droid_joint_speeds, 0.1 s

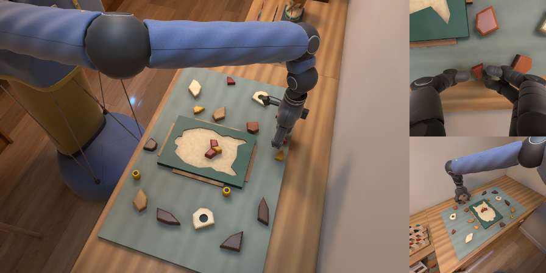R joints 106 4 -118 66 -71 25 59, 929 45 48, -1 0 -100, -4 100 0, 28, tips 0 -26 159, 15 25 161, -15 25 160. Torso joints 611. Base. Camera 980 -578 893, -26 49 -83, 88 47 0

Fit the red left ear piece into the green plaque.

[-0.02, 0.01, 0.00, 0.01, 0.02, -0.02, 0.00, 0.81, 0.000, 0.000, 0.000, 0.000, 0.000, 0.000, 0.000, 0.000, 0.000, -0.001, 0.000, 0.000, 0.00]
